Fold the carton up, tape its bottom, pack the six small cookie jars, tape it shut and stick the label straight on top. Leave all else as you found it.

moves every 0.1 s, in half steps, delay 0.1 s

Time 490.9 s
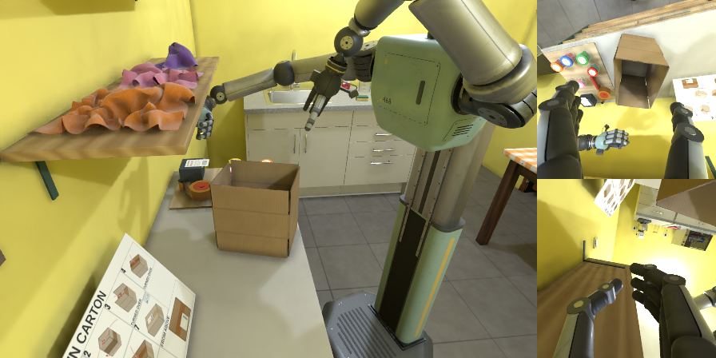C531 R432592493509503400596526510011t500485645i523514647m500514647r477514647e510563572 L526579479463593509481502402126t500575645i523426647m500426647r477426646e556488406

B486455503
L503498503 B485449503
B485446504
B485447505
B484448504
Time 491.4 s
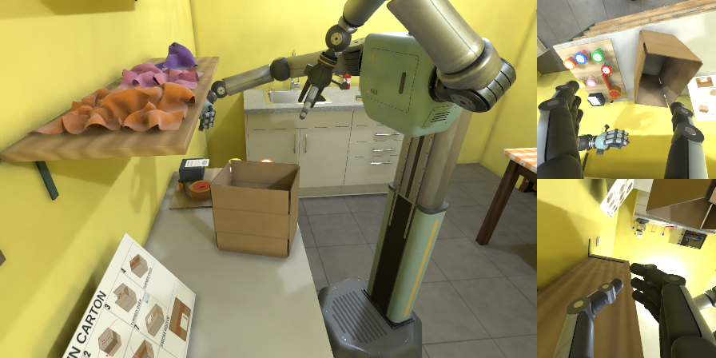C531 R429592519510503401596526511011t500485645i523514647m500514647r477514647e507563596 L524579506463593508482501402126t500575645i523426647m500426647r477426646e555488431

B485451504
B487456503
B489461503
B491470502
B494479502
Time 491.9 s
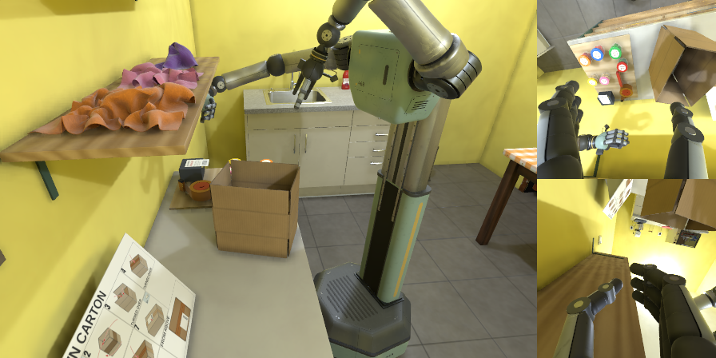C531 R426592543512503401596526512011t500485645i523514647m500514647r477514647e503563622 L521579532463593507484501401126t500575645i523426647m500426647r477426646e553488456

B497489501
hold
hold
hold
hold
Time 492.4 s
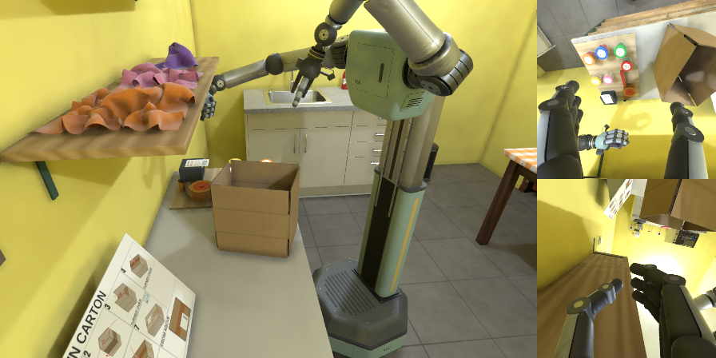C531 R425592548512503401596526513011t500485645i523514647m500514647r477514647e502563627 L520579537463593507484501401126t500575645i523426647m500426647r477426646e553488461

hold
hold
hold
hold
hold
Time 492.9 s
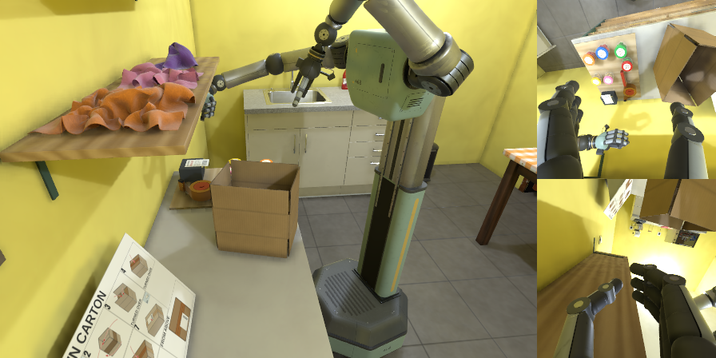C531 R425592548512503401596526512011t500485645i523514647m500514647r477514647e502563627 L520579538463593507484501401126t500575645i523426647m500426647r477426646e553488462

hold
R508514469505500523500 L496518461491520503500
R513532441511500544500 L488538425479540506500
R514538425513500550500 L486546405475548505500
R514538423513500552500 L488546401477548505500
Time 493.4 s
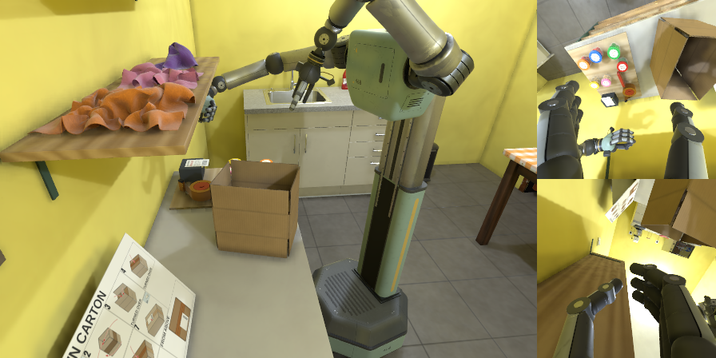C531 R426595544512507401592536513011t500485645i523514647m500514647r477514647e501562627 L519582532462592506474496403126t500575645i523426647m500426647r477426646e553489456

R516536425513500552500 L488544406477548507500
R516536430513500550500 L489544410475548507500e511518439
R516536432513500550500 L487544410475548507500e514520435
R514538429513500552500 L487544410475548507500e516528430
R515538427513502552500 L488544408475548507500e519534428
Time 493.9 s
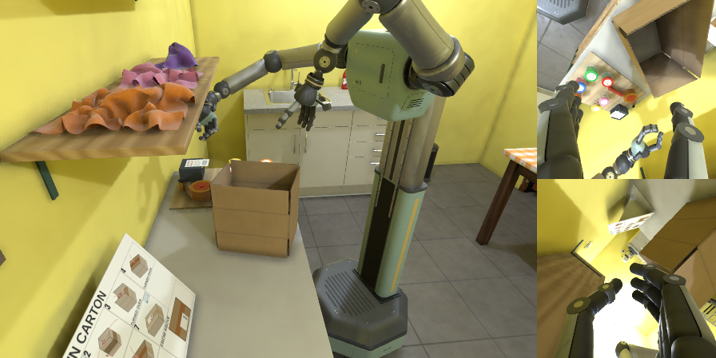C531 R429608521504525403561576522011t500485645i523514647m500514647r477514647e498559623 L514596503459591503432472432126t500575645i523426647m500426647r477426646e556495438

R515538427511502550500 L486544407477548507500e523536428
R516538425513500550500 L486544407477548505500
R515538427513500550500 L488544408475548505500
R517540428513500550500 L488546406475548507500
R516538430511502550500 L487542410477546507500
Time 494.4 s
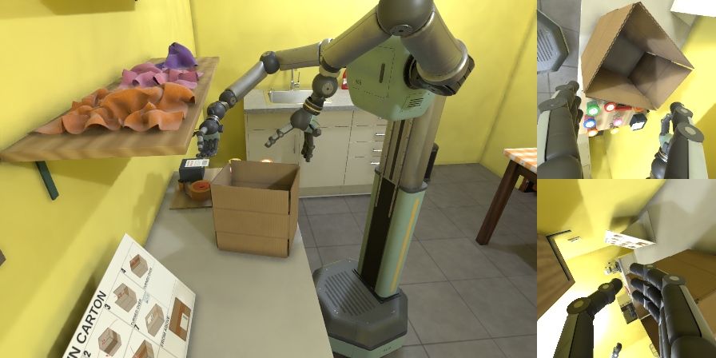C531 R432618503491534406523592531011t500485645i523514647m500514647r477514647e494560615 L510607481456590502413459471126t500575645i523426647m500426647r477426646e563505417

R514536435511502545500 L488538419477542507500
R513528445511500539500 L492532432482536505500e539530456
R509514471505500523500 L497516463489520503500
R504502493 L501504490
hold
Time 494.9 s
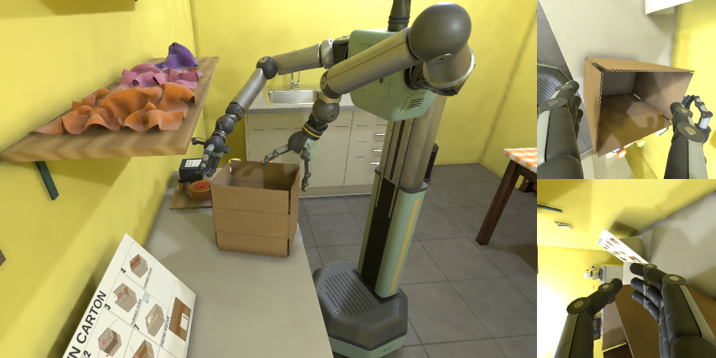C531 R434628486476536410484590541011t500485645i523514647m500514647r477514647e492564606 L507618459453588503413453514126t500575645i523426647m500426647r477426646e574514404

R501498504 L501496504500500500500
hold
L503498499
hold
hold
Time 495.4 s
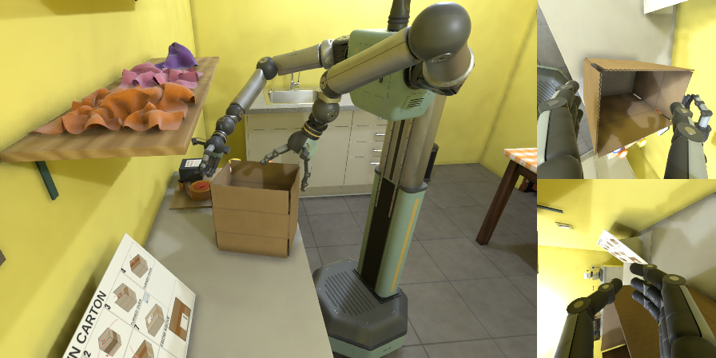C531 R434628486476536410484590540011t500485645i523514647m500514647r477514647e492564606 L506618459453588503413453515126t500575645i523426647m500426647r477426646e574514403

R514498494518506497500 L496510505
R525500489538510493500 L491520508
R530500486544510493500 L489524507
R530502486542512493500 L487522506
R538500485536510493500 L477514507501502503500
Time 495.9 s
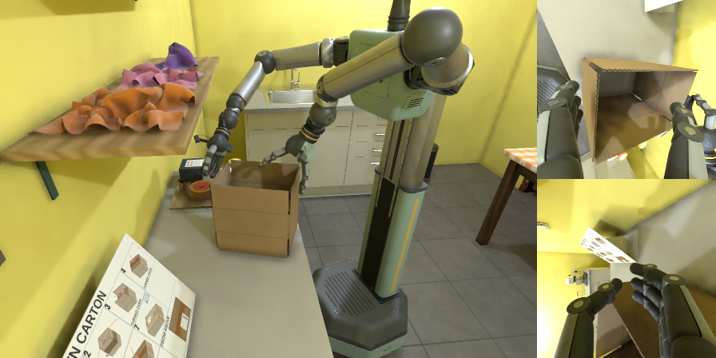C531 R438629485473555421490580559011t500485645i523514647m500514647r477514647e489556603 L505622461453588502413453514126t500575645i523426647m500426647r477426646e571516404

R544500487531508495500 L466504508501502504500
R545504485533508494500 L461504511502500507500
R545510483538508491500e487460410 L460506512503500511500
R545522483536508493500 L462516507501500515500r500503502
R548534482532508493500 L460526506501500515500r500506503
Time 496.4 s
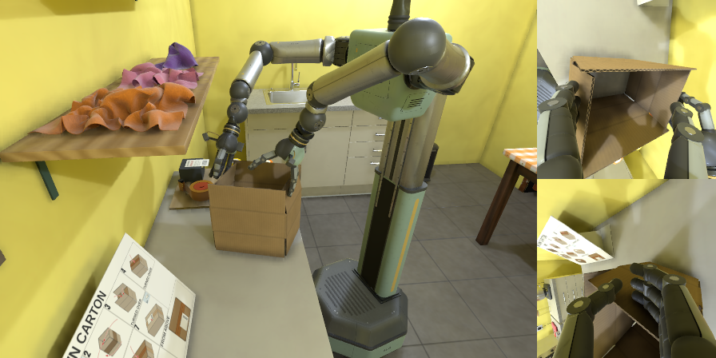C531 R448631481470579446500556583011t500485645i523514647m500514647r477513646e486545588 L496625463449586504415449515126t500575645i523426647m500425646r477421644e566520407

R543546484527506494500 L465540505502498513500r500509504
R531548487520504496500r500505502 L472548503m500503501r500510505e487562496
R523544493514502496500r500508504 L473552504497500491500r500511505e470550516
R516536495508500496500r500511506 L473552504494500473500r500512505
R508528496504500495500r500514507 L470552507492500466500r500513505
